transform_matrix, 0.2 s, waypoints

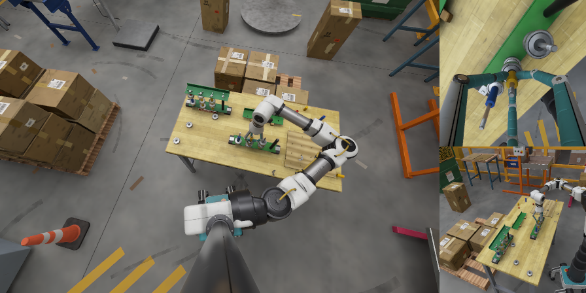R 415 -262 133, 0 0 -100, -98 22 0, 14, tips 0 -14 199, 11 6 199, -11 6 199. Base. Camera 43 -17 1046, 36 -4 -93, -13 -99 0
matrix: -0.222 -0.975 -0.002 0.415 -0.975 0.222 0.000 -0.262 0.000 0.002 -1.000 0.133; gripper: 0.014; thumb: 0.000 -0.014 0.199; index: 0.011 0.006 0.199; middle: -0.011 0.006 0.199
base: 0.000 0.000 0.000

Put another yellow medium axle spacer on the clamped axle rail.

matrix: -0.223 -0.975 0.000 0.415 -0.975 0.223 0.001 -0.262 -0.001 0.001 -1.000 0.129; gripper: 0.000; thumb: 0.000 -0.001 0.195; index: -0.003 -0.004 0.193; middle: 0.004 -0.006 0.192
